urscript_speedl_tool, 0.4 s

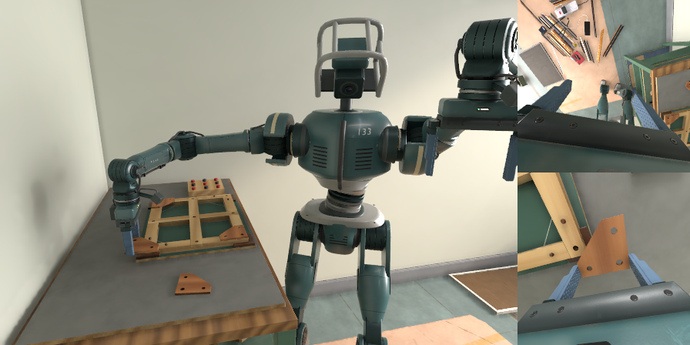R -357 445 844, 0 100 0, 18 0 -98, 85. L 359 163 556, 0 100 0, -96 0 29, 110. Base. Camera 529, 0 28 96, 100 1 0

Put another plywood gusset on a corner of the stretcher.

speedl(in_tool([0.005, -0.132, 0.023, -0.01, 0.00, -0.08]), a=5) # right
rq_move(80) # right
speedl(in_tool([0.000, 0.000, 0.000, 0.00, 0.00, 0.00]), a=5) # left
rq_move(0) # left
set_base([0.000, 0.000, 0.000])
